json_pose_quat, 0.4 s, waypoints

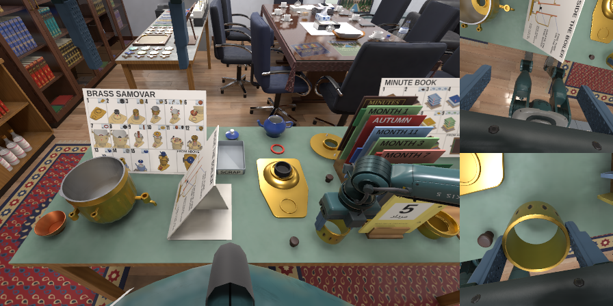R 368 -275 83, 0 -1 -100, 1 -100 1, 72. L 398 123 501, 0 0 -100, 0 -100 0, 110. Base. Head 0 45. Camera 111 0 607, 71 0 -70, 0 -100 0
{"right": {"position": [0.368, -0.275, 0.083], "rotation": [0.003, 1.000, 0.004, 0.001], "gripper": 0.072}, "left": {"position": [0.398, 0.123, 0.501], "rotation": [0.001, 1.000, 0.001, 0.000], "gripper": 0.110}, "base": [0.000, 0.000, 0.000], "head": [0.001, 0.782]}

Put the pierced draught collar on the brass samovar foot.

{"right": {"position": [0.368, -0.275, 0.101], "gripper": 0.062}}
